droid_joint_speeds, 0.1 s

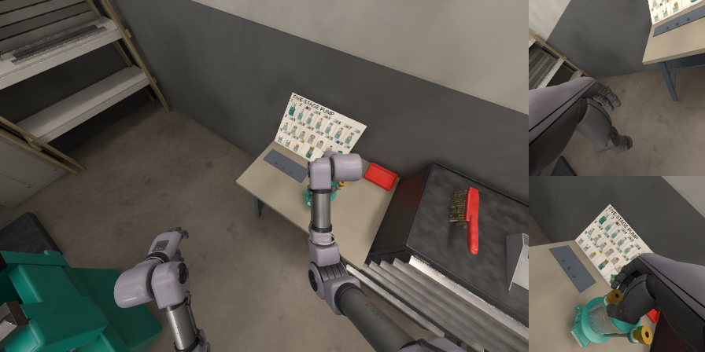R joints 21 -6 108 -19 -94 16, 541 -283 1052, 0 0 -100, 92 -39 0, 28, tips 14 26 124, 22 68 125, 5 69 125, -12 43 56, -28 40 51. L joints -15 -8 140 -7 -88 -9, 346 262 984, -1 6 -100, -100 2 1, 60, tips 15 -10 125, 24 -84 126, 5 -84 125, -14 -85 122, -36 -84 109. Torso joints 547. Base. Camera 225 -9 1643, 48 -7 -87, -14 -99 0

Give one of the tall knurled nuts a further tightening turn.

[-0.04, 0.27, 0.19, 0.72, -0.05, -0.55, 0.70, 0.000, 0.000, 0.000, 0.000, 0.000, 0.000, 0.000, 0.000, 0.000, 0.000, -0.002, 0.017, 0.000, -0.001, 0.012, 0.00, -0.03, 0.00, -0.01, 0.00, -0.02, 0.38, 0.000, 0.000, 0.000, 0.000, 0.000, 0.000, 0.000, 0.000, 0.000, 0.000, 0.000, 0.000, 0.000, 0.000, 0.000, 0.000, 0.000, 0.000, 0.00]
